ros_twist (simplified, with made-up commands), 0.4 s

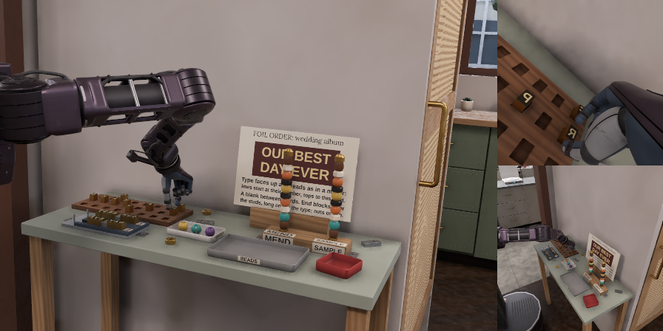R 577 -71 42, 0 0 -100, 99 15 0, 14, tips 13 20 104, 12 59 105, 6 36 62, -8 34 56, -18 33 50. Base. Camera -541 -975 462, 83 51 -21, 53 -85 5

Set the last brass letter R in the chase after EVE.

twist: {linear: {x: 0.001, y: 0.001, z: -0.030}, angular: {x: 0.00, y: 0.00, z: 0.00}}
gripper: {position: 0.014}
thumb: {thumb_x: 0.000, thumb_y: 0.000, thumb_z: 0.000}
index: {index_x: 0.000, index_y: 0.000, index_z: 0.000}
middle: {middle_x: 0.000, middle_y: 0.000, middle_z: 0.000}
ring: {ring_x: 0.000, ring_y: 0.000, ring_z: 0.000}
little: {little_x: 0.000, little_y: 0.000, little_z: 0.000}
cmd_vel: {linear: {x: 0.000, y: 0.000}, angular: {z: 0.000}}
